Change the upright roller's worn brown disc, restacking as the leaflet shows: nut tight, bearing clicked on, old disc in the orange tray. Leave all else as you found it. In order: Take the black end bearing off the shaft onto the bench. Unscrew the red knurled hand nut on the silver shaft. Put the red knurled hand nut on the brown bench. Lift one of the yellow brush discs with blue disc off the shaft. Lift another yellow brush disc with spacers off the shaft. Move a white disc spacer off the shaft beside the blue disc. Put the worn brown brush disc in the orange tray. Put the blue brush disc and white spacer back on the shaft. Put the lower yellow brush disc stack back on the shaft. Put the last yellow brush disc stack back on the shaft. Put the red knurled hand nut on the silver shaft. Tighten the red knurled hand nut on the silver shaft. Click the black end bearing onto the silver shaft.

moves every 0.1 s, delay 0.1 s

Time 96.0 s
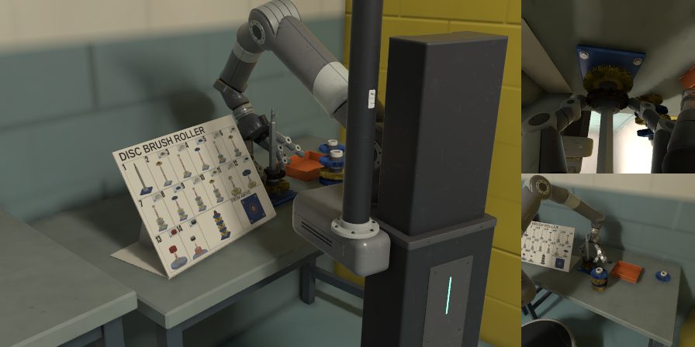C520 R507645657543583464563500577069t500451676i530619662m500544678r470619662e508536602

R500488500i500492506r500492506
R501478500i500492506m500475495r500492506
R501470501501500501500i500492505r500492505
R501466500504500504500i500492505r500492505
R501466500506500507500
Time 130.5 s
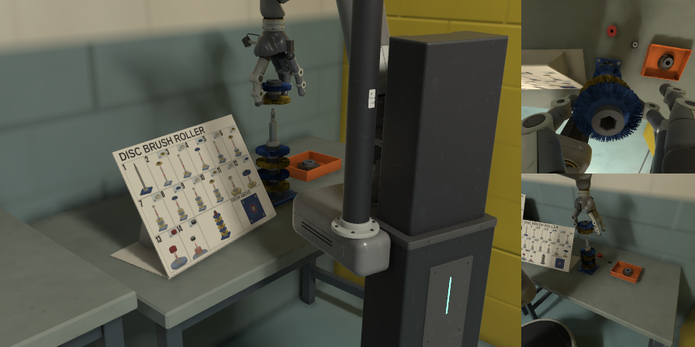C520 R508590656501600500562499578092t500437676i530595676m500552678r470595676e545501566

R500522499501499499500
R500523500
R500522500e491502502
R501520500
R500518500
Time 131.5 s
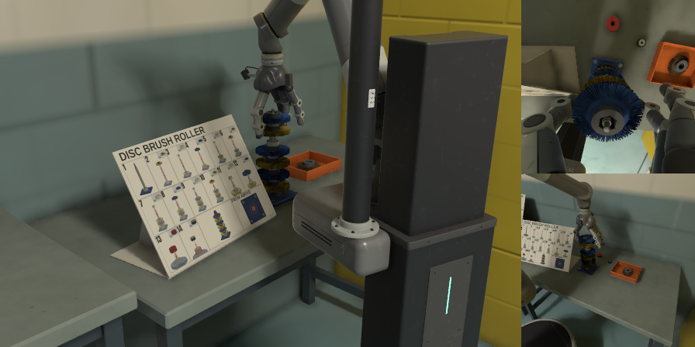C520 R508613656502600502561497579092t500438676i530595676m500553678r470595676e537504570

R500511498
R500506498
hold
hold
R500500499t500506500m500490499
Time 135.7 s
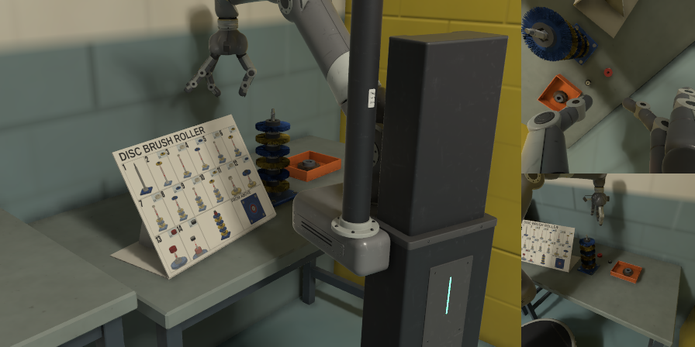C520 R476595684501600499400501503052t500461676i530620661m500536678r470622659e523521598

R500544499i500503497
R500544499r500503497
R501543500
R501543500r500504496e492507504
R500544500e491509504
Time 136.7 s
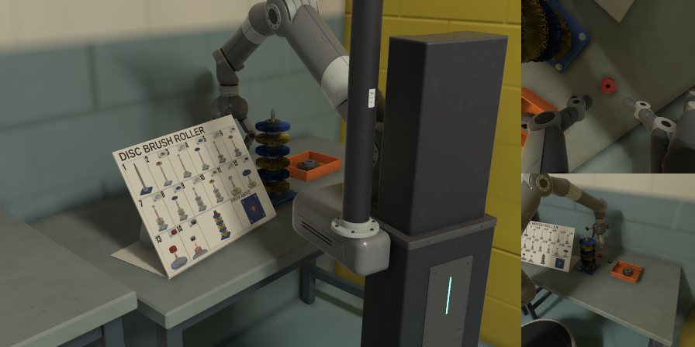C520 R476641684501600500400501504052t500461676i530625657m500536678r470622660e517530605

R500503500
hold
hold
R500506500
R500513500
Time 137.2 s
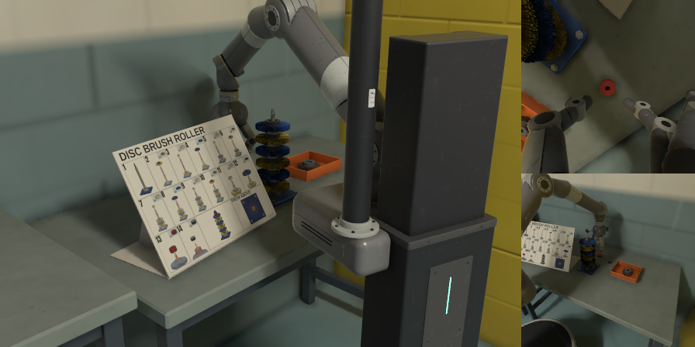C520 R476643684500600500400500503052t500461676i530625657m500536678r470622660e517531605

R500523500
R500529500
R500528500
R500523500
R501516500
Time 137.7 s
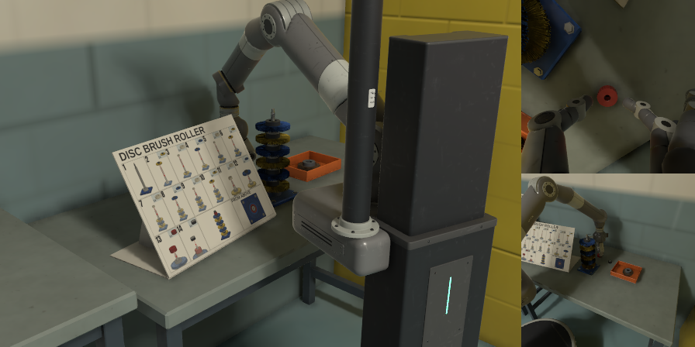C520 R476657684501600500400501503052t500461676i530625657m500536678r470622660e514536609

R501511500
hold
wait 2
R500500500t500504500m500496500r500503497
Rt500505500m500495500
hold
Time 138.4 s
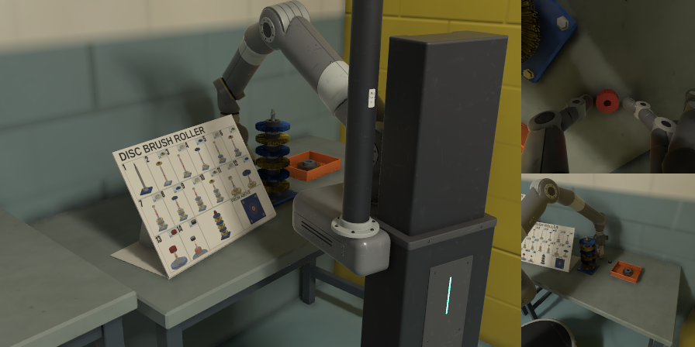C520 R476660684500600500400500503049t500462676i530625657m500534678r470621660e514537610

Rt500505500m500495500
Rt500505500m500495500
Rt500505500
Rt500505500m500495500
Rt500502499i500499501m500496499
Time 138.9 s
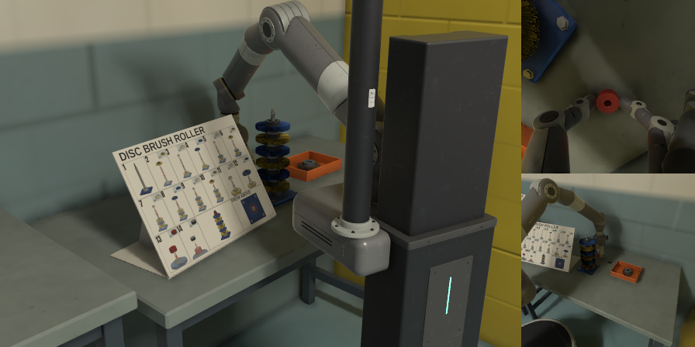C520 R476660684500600500400500503037t500468676i530625657m500529678r470621661e514537610

Rt500507498i500494505m500487496r500501499
Rt500512496i500493506m500479493r500497503
R500499500t500514496i500492506m500478493r500493505
R500494500t500515496i500492506r500492506
R500488500i500492506m500479493r500492505
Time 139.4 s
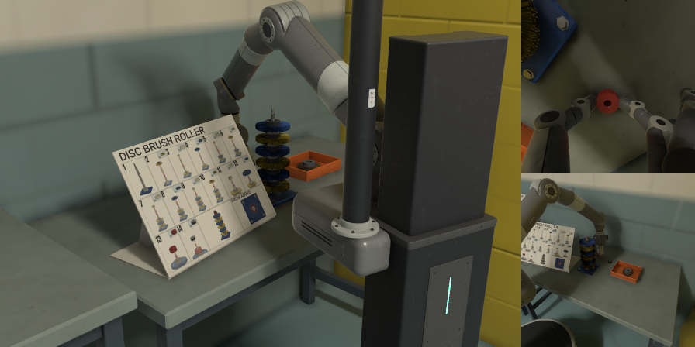C520 R476659684500600500400500503033t500469676i530617663m500526677r470615665e514537610

R500477499i500492505r500492505
R501467499i500492505r500492505
R503457498i500492505r500492505e508481485
R506452496500501500500i500492505r500492504e510479483
R508450493i500492505r500495503e512478482
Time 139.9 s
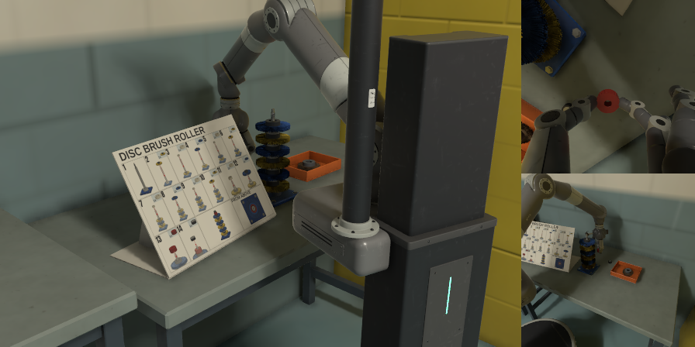C520 R477642683500600500400500504033t500470676i530605671m500527678r470603673e518528603

R510450492i500493504r500496502
R511451491499501500500r500497501
R512452490
R515453488499501499500
R517454486r500498501
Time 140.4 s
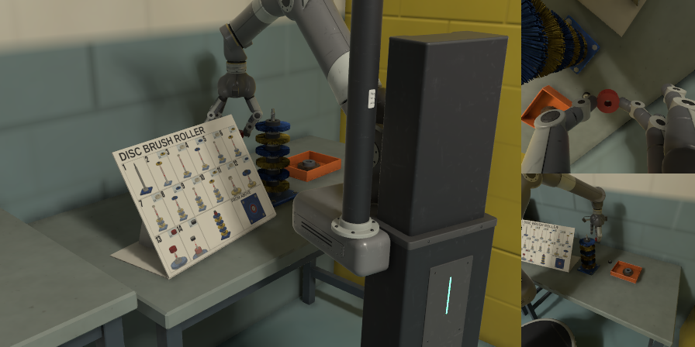C520 R483615678499600501400499505033t500470675i530597676m500527678r470597675e527516593

R519456484500501499500
R521459482500501500500
R525463478499501500500
R529469474499501499500
R531480470499501499500
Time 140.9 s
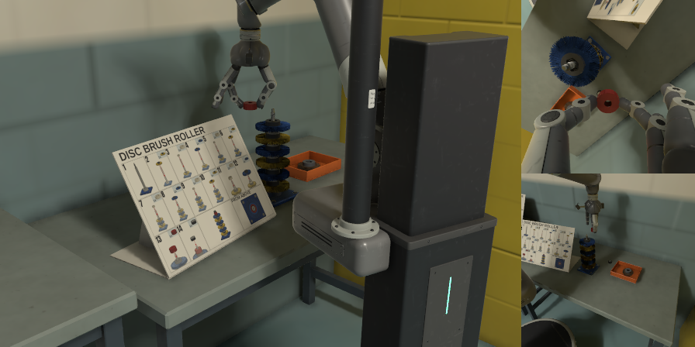C520 R495593668499600501400499507033t500470675i530597676m500527678r470595676e541505579

R531491469499501499500
R525498477499501499500
R516500485
R507501493
hold
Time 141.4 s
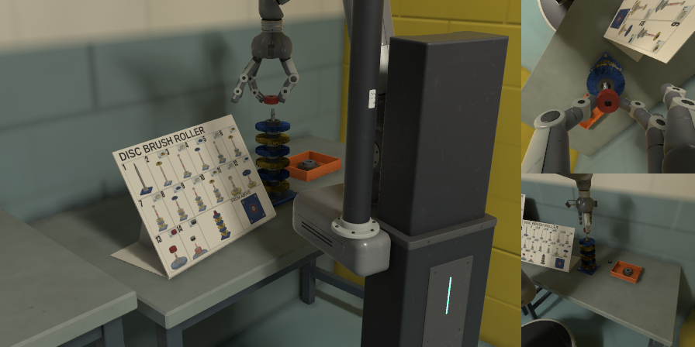C520 R507589656499600501400499508033t500470676i530597676m500527678r470595676e551500568

hold
hold
R501505500
R501510500
R501514500
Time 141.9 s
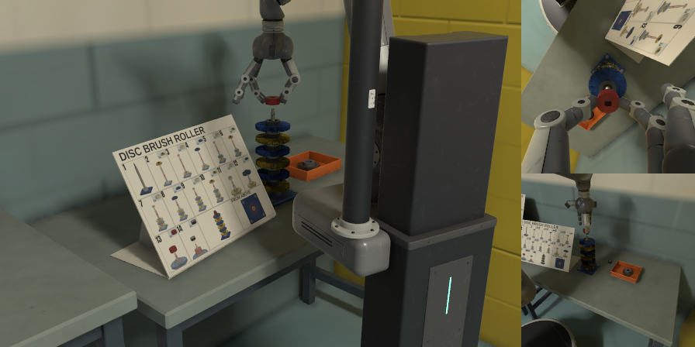C520 R508591656500600500400500508033t500470675i530597676m500527678r470595676e550501569

R500516500
R500515500
R500513500
R500509500
R501507500
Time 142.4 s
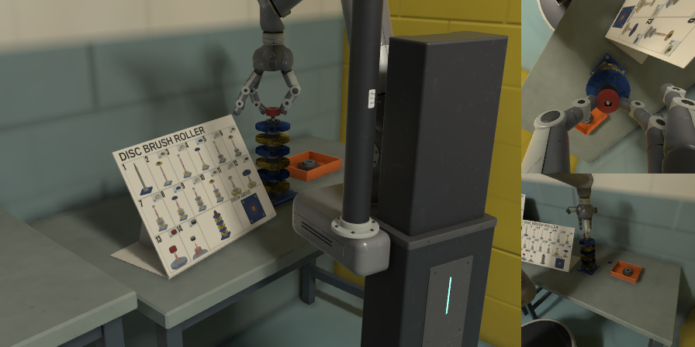C520 R508599656500600500400500508033t500470675i530597676m500527678r470595676e549501570

hold
hold
R500501501500513500500t500517494i500500499m500473490r500501499
R500501501500527500500t500527490i500501499m500460481r500502499
R500501501500538500500t500530488i500499500m500456478r500501499
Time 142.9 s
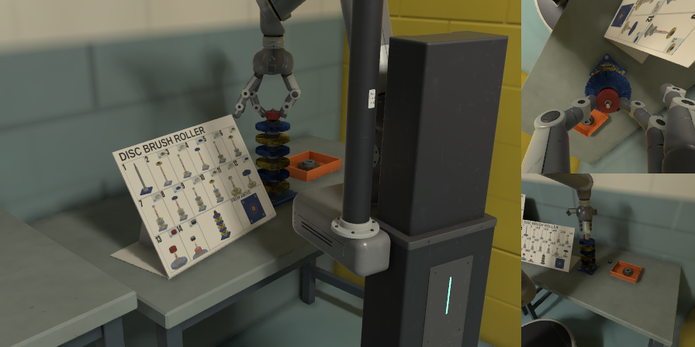C520 R508600656500600500402500522033t500470675i530596676m500526678r470595676e548501571

R501501501500546500500t500531487m500455477
R501501501500549500500i500498501r500499500
R500501501500549500500
R500501501500549500500
R501501501500549500500e494500498
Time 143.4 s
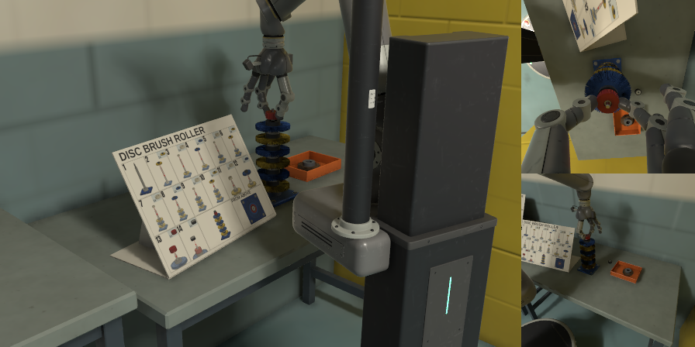C520 R508600656500600500454500589031t500471675i530595676m500525677r470595676e547501570

R501501501500548500500
R500501501500548500500
R501501501500549500500
R501501501500549500500
R501501501500549500500
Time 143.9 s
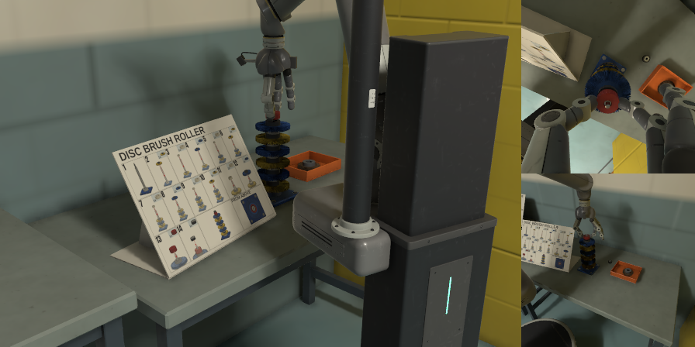C520 R508600655500600500544500590031t500471675i530595676m500525677r470595676e545501569

R501501501500549500500
R501501501500549500500
R501501501500549500500
R501501501500549500500
R501501501500549500500
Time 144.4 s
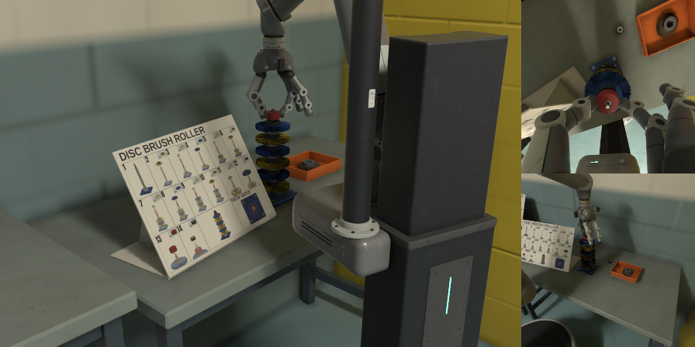C520 R508600655500600500598500517031t500471675i530595676m500525677r470595676e544501568

R501501501500549500500
R501501501500548500500
R501501501500548500500e492502497
R501501501500549500500
R501501501500549500500
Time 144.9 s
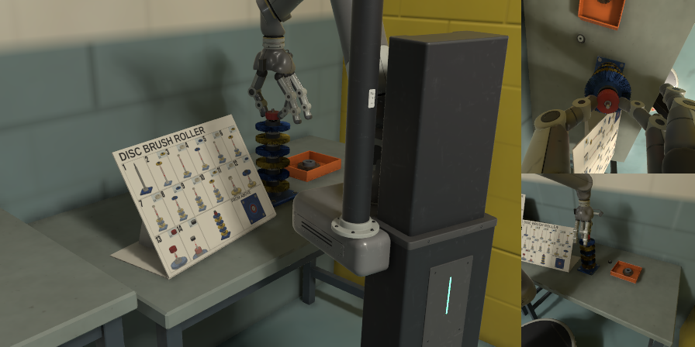C520 R508600655500600500573500431031t500471675i530595676m500526677r470595676e541502567

R501501501500545500500
R501500500500537500500
R501500500500522500500
hold
R501500500500501500500
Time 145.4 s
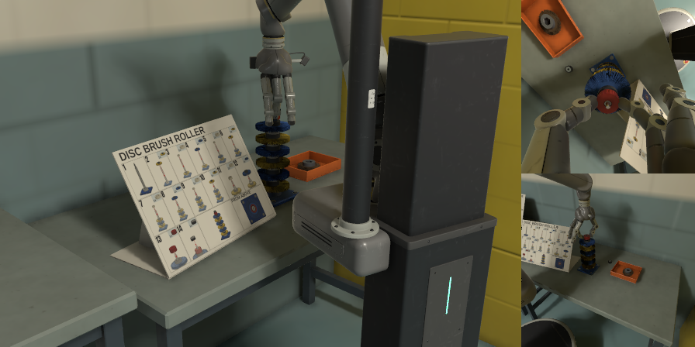C520 R508600655500600500517500401031t500471675i530595676m500526677r470595676e539502566

hold
Rt500523492m500465485
R501501500500499500500t500508498m500487497
R501501500500498500500t500499500m500501500
Rt500498500m500502500
R501501500500497500500t500497500m500503500
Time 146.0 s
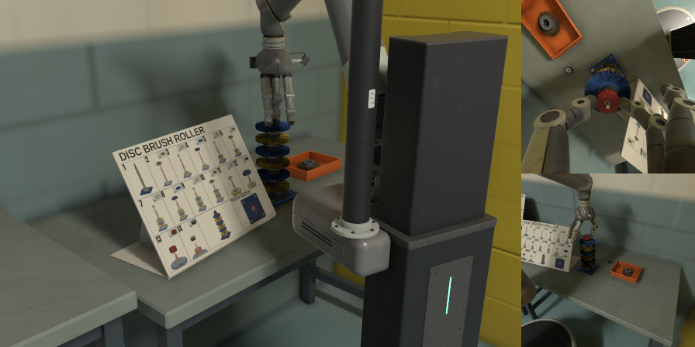C520 R508600655500600500518500402036t500469676i530595676m500528678r470595676e539502566

R501501500500487500500t500496500m500503500
R500500500500474500500t500495500i500514492m500505500r500514493
R500500501500461500500i500519489r500520489
R500500501500453500500t500499500i500520488
R501500500500450500500i500517488r500515490
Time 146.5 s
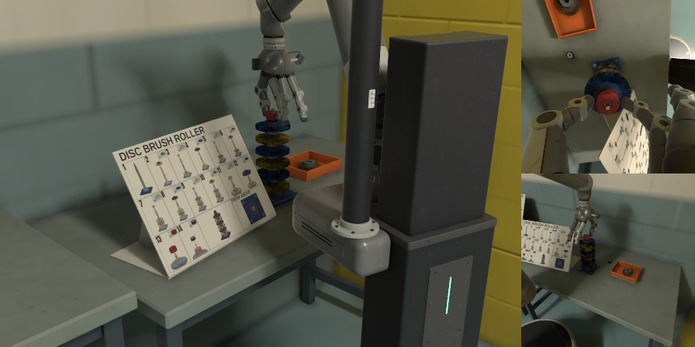C520 R508601655500600500568500426046t500464676i530612667m500533678r470612667e541502567

R500499500500450500500i500511491r500512491
R500499500500450500500i500507494
R500500501500450501500i500504497r500504496
R500500501500450501500
R500500500500451500500r500502498
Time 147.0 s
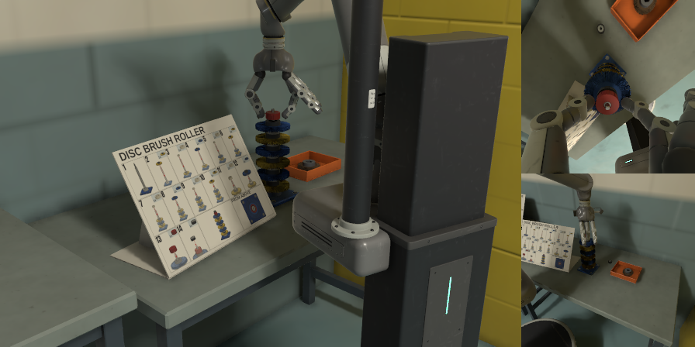C520 R508600656500600500599500514046t500464676i530625657m500534678r470622660e544502568

R500500500500452500500r500505496
R500500500500453500500
R500500500500453500500r500502498
R500500500500452500500
R500500500500452500500
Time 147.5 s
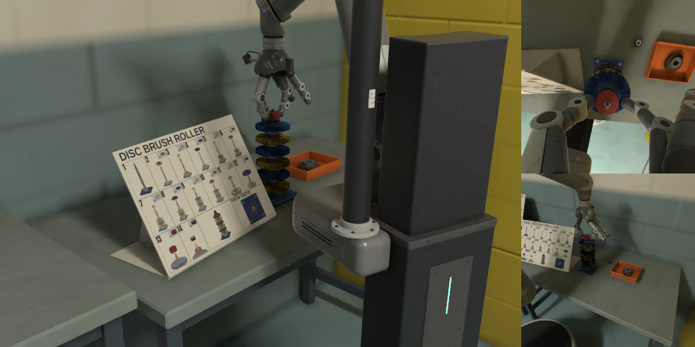C520 R508600656500600500548500588046t500464676i530625657m500534678r470625657e546501569

R500500500500452500500
R499500500500452500500
R500500500500453500500
R500500500500453500500
R500500500500452500500
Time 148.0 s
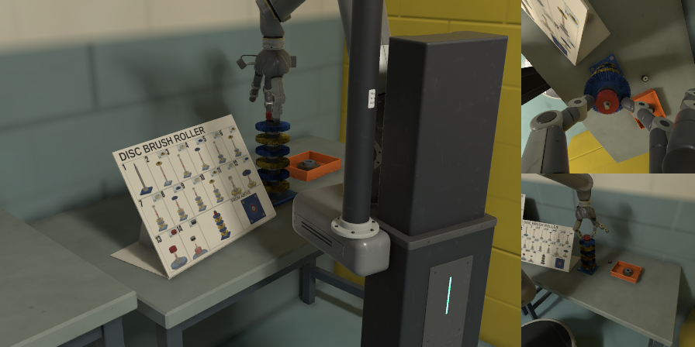C520 R508601656500600500460500591046t500464676i530624657m500534678r470625657e547501570

R500500500500452500500
R500500500500453500500
R500500500500454500500
R500500500500458499500
R500500500500467499500
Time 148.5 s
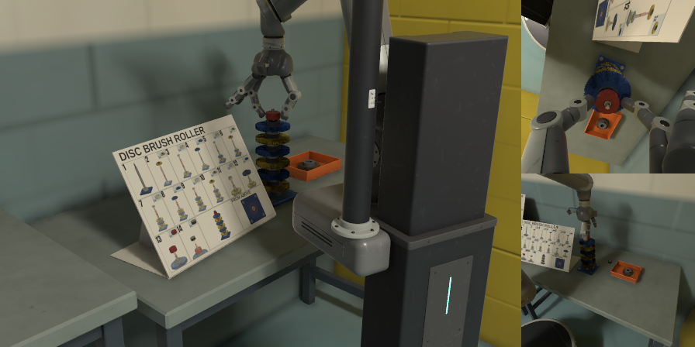C520 R508601656500600500404500526046t500464676i530624657m500534678r470625657e549501571

R500500500500483500500
R500500500
hold
hold
Rt500505500m500495500
hold
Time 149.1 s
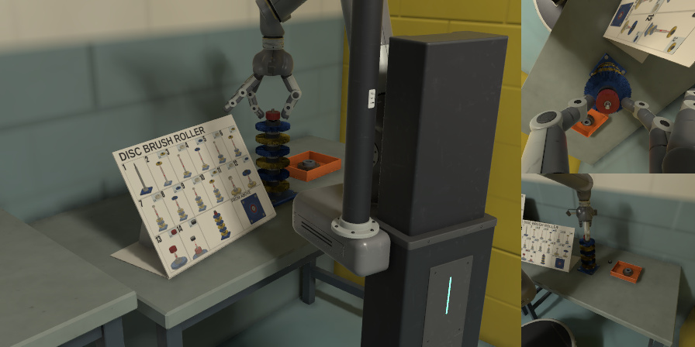C520 R508601656500600500401500512045t500465676i530624657m500533678r470625657e549501571

Rm500495500
Rt500505500m500495500
Rm500495500
Rt500499500m500495500
Rt500508498i500499501m500487496r500498502
Rt500520493i500496504m500471488r500493506
Rt500531487i500492507m500457477r500493506
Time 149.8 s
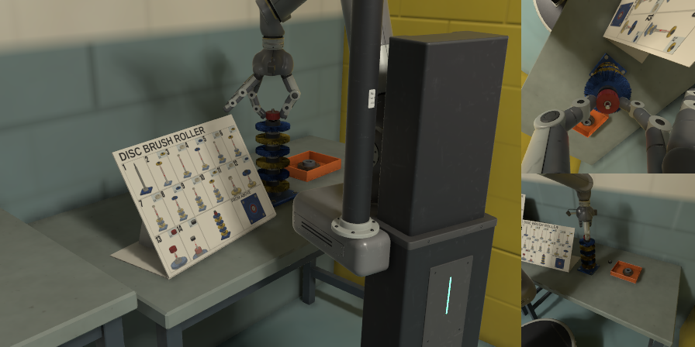C520 R508601656500600500401500512032t500470676i530624658m500525678r470624658e549501571

Ri500491507m500457477r500492506
R500500500500505500500t500531487i500492506m500456477r500492506
R500499500500518500500i500492506r500492506
R500499500500530500500i500492505r500492505
R500500500500540500500i500492505r500492505e494500498
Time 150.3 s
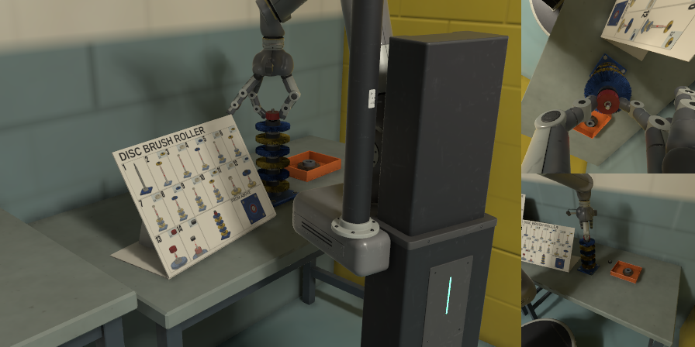C520 R508601656500600500405500530030t500472675i530612667m500525677r470612667e549501571

R500499500500546500500i500494504r500492505
R500499501500548500500i500493504r500492505
R500500501500549500500
R500499501500549500500i500497501r500496502
R500499501500548500500i500497501
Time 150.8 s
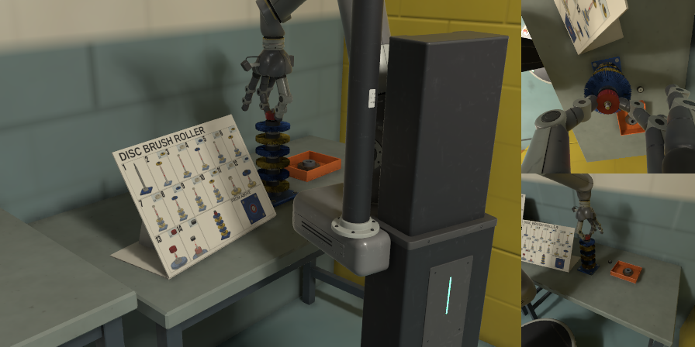C520 R508601656500600500463500593030t500472675i530601674m500525677r470601674e546501570

R500499501500548500500i500497501r500498500
R500499501500548500500i500495502r500498501
R500499501500548500500i500495502r500497501
R500499501500548500500r500496501
R500499501500548500500
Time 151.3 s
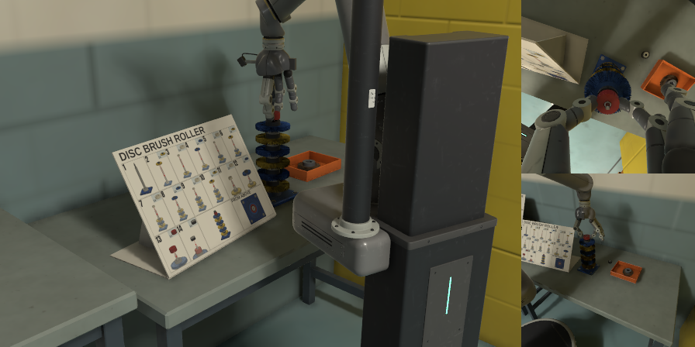C520 R508601655500600500552500585030t500472675i530596676m500525677r470597676e545501569

R500499501500548500500
R500500501500548500500
R501500501501548500500
R501499501501548500500
R501499501500549500500e494501497
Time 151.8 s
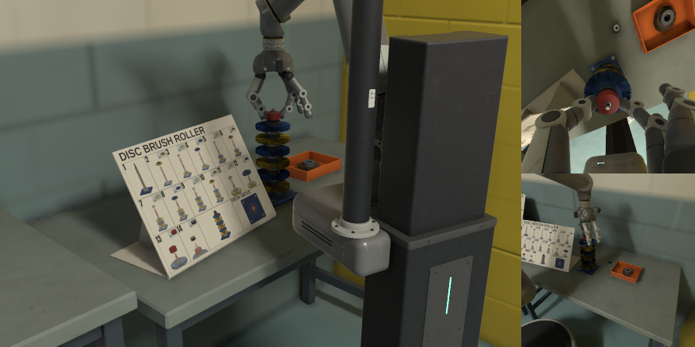C520 R508601655500600500600500510030t500472675i530595676m500525677r470594676e544501568

R501500501500549500500
R501500501500549500500
R501499501500549500500
R501499501500547500500
R501500501501543500500
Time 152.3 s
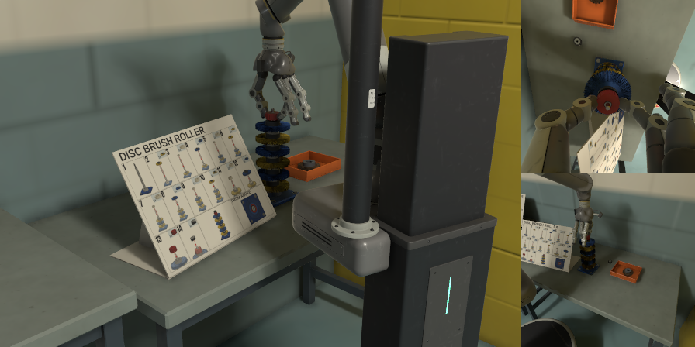C520 R508601655500600500567499426030t500472675i530595676m500525677r470594676e540502567

R501499500501530500500
R501499500500513500500
hold
hold
Rt500521492m500467486
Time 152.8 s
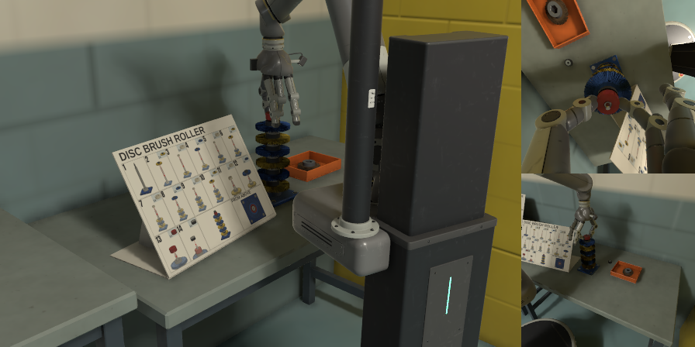C520 R508601655500600500536500407030t500472675i530595676m500525677r470594676e540502567

R501499500500499500500t500506498m500490497
Rt500499500m500501500
R501500501500497500500t500498500m500502500
R501500501500486500500t500497500m500503500
R501500500500472500500t500496500i500502499m500504500r500502499
R501500500501461500500t500494500i500515492m500506500r500516492
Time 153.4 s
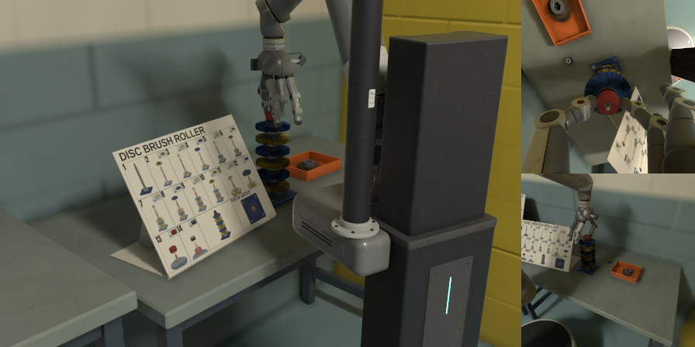C520 R508601655500600500550499414037t500469675i530595676m500529678r470594676e540502567

R500500500500453500500t500497500i500517491m500504500r500520489
R500500500500450500500i500516490r500517490
R500500500500450501500i500515489r500516489
R500499500500451501500i500513490r500512491
R500499501500452500500t500499500i500510492
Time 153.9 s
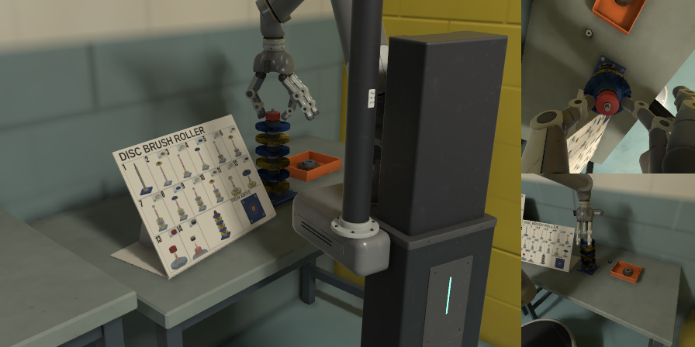C520 R508601655500600500599500487045t500465675i530616663m500533678r470618662e544501568

R500500501500452500500i500505496r500504497
R500500500500452500500i500503498
R500500500500452500500r500501499
R500500500500452500500
R500500500500453500500
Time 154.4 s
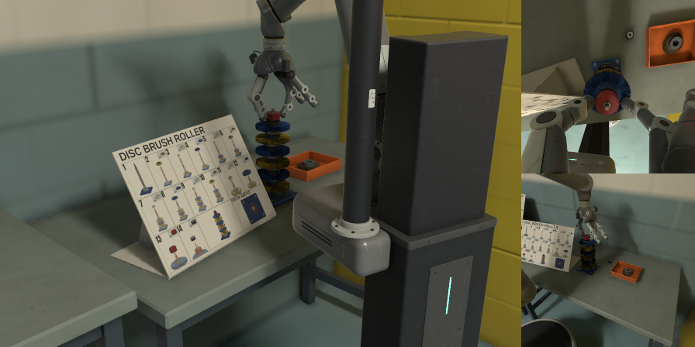C520 R508601656500600500570500571046t500464675i530625656m500533678r470624657e546501569

R500500500500453500500
R500500500500452500500
R499500500500452500500
R500499500500452500500
R500499500500452500500
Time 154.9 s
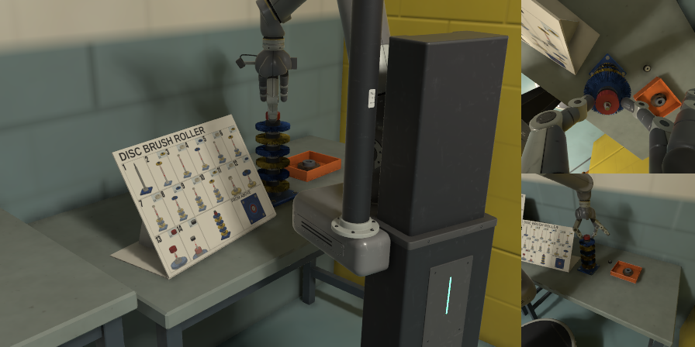C520 R508601656500600500485500599046t500464675i530625657m500533678r470624657e547501570

R500500500500453500500
R499500500500453500500
R500500500500452500500
R500500500500454500500
R500500500500457500500
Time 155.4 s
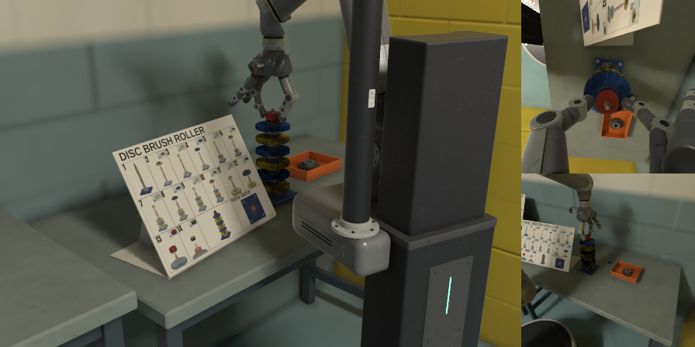C520 R508601656500600500412500548046t500464675i530625657m500533678r470625657e549501571

R500500500500467499500
R500500500500484499500
hold
R500500500
hold
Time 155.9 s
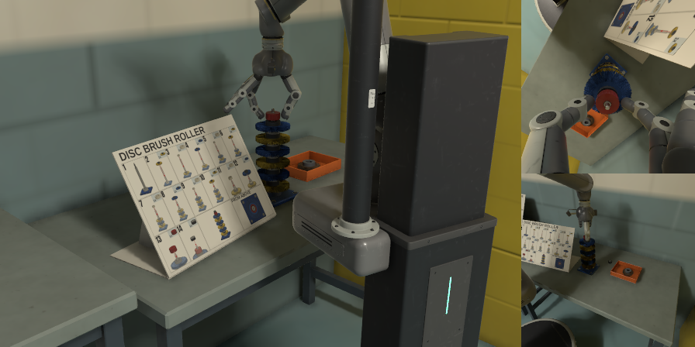C520 R508601656500600500401500511046t500464675i530625657m500533678r470625657e549501571

Rt500504500m500495500
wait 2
Rt500504500m500495500
Rt500504500m500495500
Rt500499500m500499500
Rt500509498i500498502m500485495r500497503
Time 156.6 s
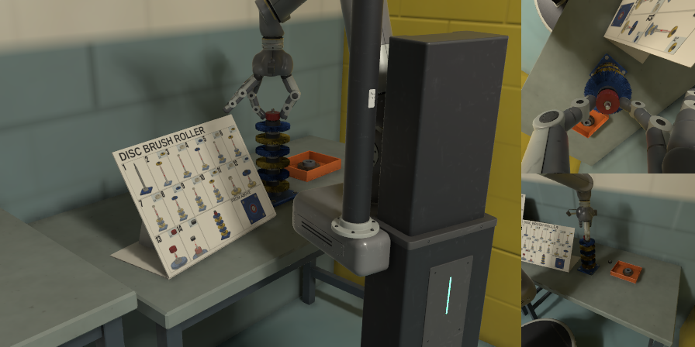C520 R508601656500600500401500512036t500468676i530625657m500528678r470625657e549501571

Rt500521493i500495504m500468486r500493506
Rt500531488i500491507m500456477r500493506
Ri500492506r500492506
R500499500500506500500t500530487i500492506m500456477r500492506
R500499500500519500500t500530488i500492505r500492506e496500497
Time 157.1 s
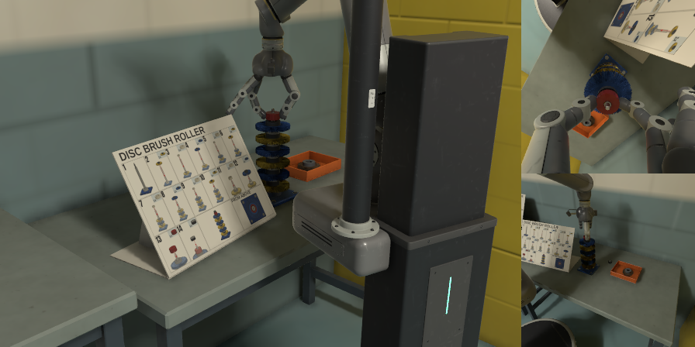C520 R508601656500600500401500515031t500471675i530615665m500525677r470615665e549501571

R500499500500532500500i500492505r500492505
R500499500500541500500i500492505r500492505
R500499500500546500500i500492505r500492505
R500499500501548500500i500492505r500492505
R500499500501548500500i500491504r500493504
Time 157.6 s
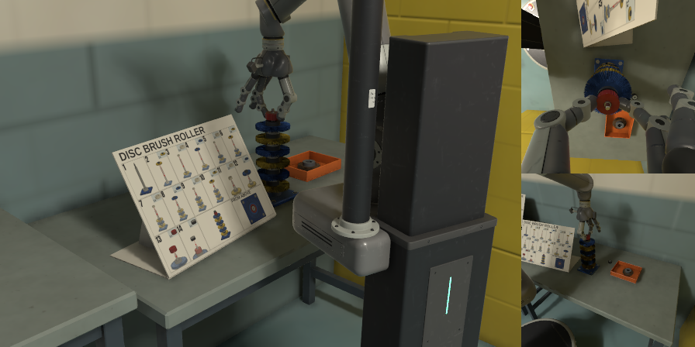C520 R508601656500600500440500580031t500471675i530603672m500525677r470603673e547501570

R500499501500548500500
R500499501500548500500i500494502
R500499501500548500500
R500499501500548500500
R500499501500548500500
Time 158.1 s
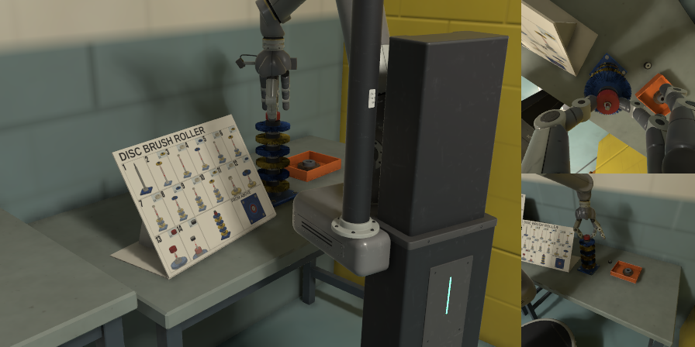C520 R508601655500600499528500596031t500471675i530595676m500525677r470599675e546501570

R500499501501548500500
R500499501501548500500
R500499501500548500500
R500499501500548500500
R500499501500548500500
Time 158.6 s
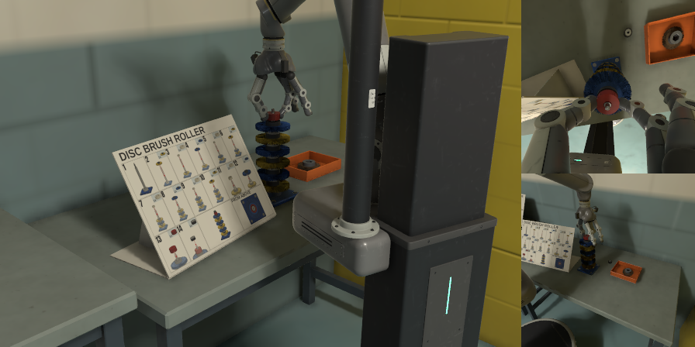C520 R508601655500600500593500536031t500471675i530594676m500525677r470599675e544501569

R500499501500549500500e494501496
R500499501500549500500
R500499501501550500500
R501499501500551500500
R501499501500550500500
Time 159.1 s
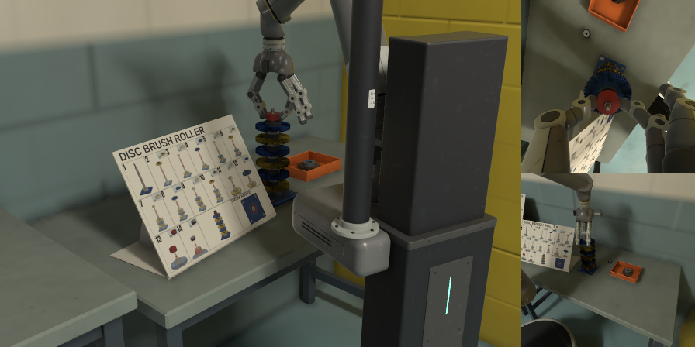C520 R508601655500600500583500444031t500471675i530594676m500525677r470599675e542502567

R501499501500546499500
R501499501500541500500
R501499501500527500500
hold
hold
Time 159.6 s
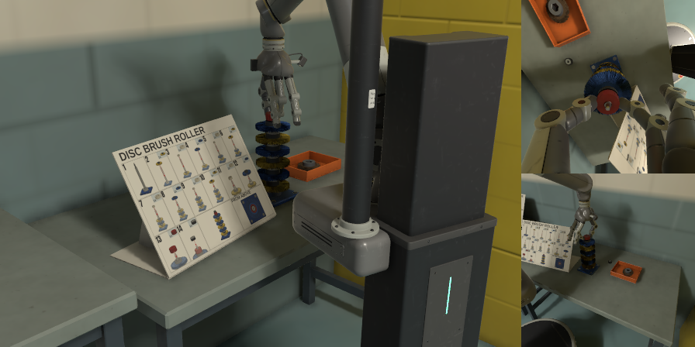C520 R508601655500600500537500407031t500471675i530594676m500525677r470599675e540502567

Rt500525490m500461482r500499500
R501499500500498500500t500511497m500483495
Rt500499500m500500501r500501500
R501500500500497500500t500498500m500501500r500501500
R501500500500486500500t500497500m500502500
